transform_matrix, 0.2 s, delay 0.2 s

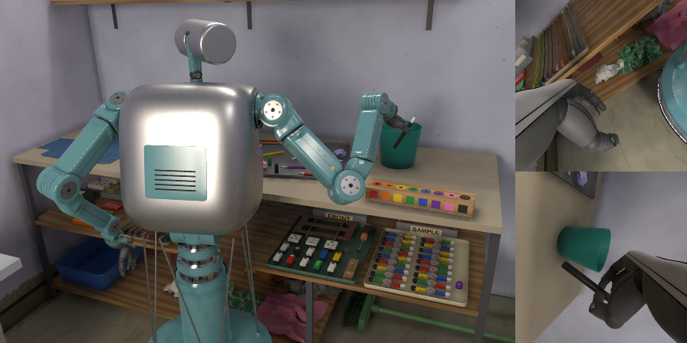R 356 -646 953, 20 -79 -58, 97 24 0, 0, tips 18 35 106, 19 55 108, 7 45 63. L 111 323 479, -26 0 -97, -97 0 26, 46, tips 15 -16 124, 21 -77 125, 4 -77 125. Base. Camera -1249 -470 1456, 90 19 -38, 19 -98 -4
right matrix: -0.142 0.970 0.197 0.356 0.564 0.243 -0.789 -0.646 -0.813 -0.001 -0.582 0.953; gripper: 0.000; thumb: 0.018 0.035 0.106; index: 0.019 0.055 0.108; middle: 0.007 0.045 0.063
left matrix: -0.004 -0.967 -0.256 0.111 -1.000 0.004 -0.002 0.323 0.003 0.256 -0.967 0.479; gripper: 0.046; thumb: 0.015 -0.016 0.124; index: 0.021 -0.077 0.125; middle: 0.004 -0.077 0.125
base: 0.000 0.000 0.000

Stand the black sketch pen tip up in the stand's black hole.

right matrix: -0.078 0.980 0.182 0.282 0.340 0.198 -0.919 -0.711 -0.937 -0.010 -0.349 0.968; thumb: 0.019 0.047 0.100; index: 0.022 0.041 0.098
left matrix: -0.004 -0.967 -0.256 0.110 -1.000 0.004 -0.001 0.323 0.002 0.256 -0.967 0.479; index: 0.021 -0.078 0.125
